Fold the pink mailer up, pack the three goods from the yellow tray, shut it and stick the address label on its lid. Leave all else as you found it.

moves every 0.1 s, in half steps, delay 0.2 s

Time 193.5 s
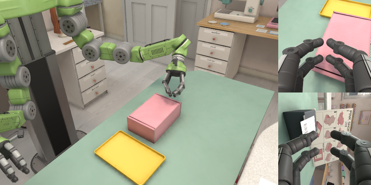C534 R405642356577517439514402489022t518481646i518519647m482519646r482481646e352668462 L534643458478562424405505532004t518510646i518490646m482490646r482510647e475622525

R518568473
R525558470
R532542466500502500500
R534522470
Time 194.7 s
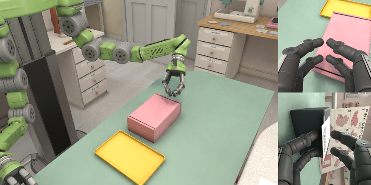C534 R416660345577517439513402489022t518481646i518519647m482519646r482481646e353669456 L534643458478562424405505532004t518510646i518490646m482490646r482510647e475622525

Rt500504500i500495500m500496500r500504500
Rt500504500i500495500m500496500r500504500
R498500501t500504500i500495500m500496500r500504500
Rt500504500i500495499m500496500r500504500
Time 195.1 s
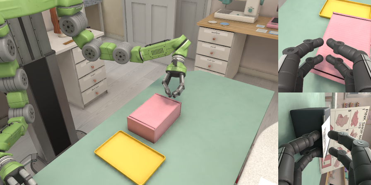C534 R416660344577517439513402489011t518486646i518513647m482514646r482485646e353669456 L534644457477562425406505533004t518510646i518490646m482490646r482510647e475622524

Rt500504500i500494499m500496500r500504500
R498498501t500504500i500495500m500496500r500504500
Rt500504500m500496500r500504500
Rt500504500i500501500m500495500r500504500
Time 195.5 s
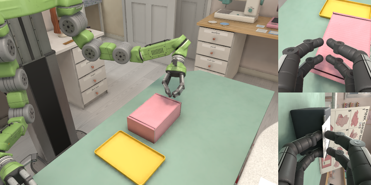C534 R416660344577517439513402489000t519491646i518507646m482510646r482490646e353669456 L534643457477562425406505533004t518510646i518490646m482490646r482510647e475622524

R498496501t500503500i500498499m500498500r500502500
R492486506t500503498i500492497m500496498r500504498
R484474512t500506496i500486494m500490495r500509495
R476456519t500509495i500485493m500488494r500513493
